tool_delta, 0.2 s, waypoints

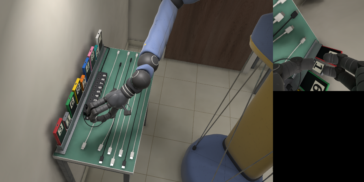R -138 940 564, -72 60 -36, -50 -80 -34, 17, tips 0 -20 159, 15 19 160, -15 19 160. Base. Camera 1889, 3 79 61, 100 -4 0

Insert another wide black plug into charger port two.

R513498498503507462500t500499500i500500500m500500501 B500500500
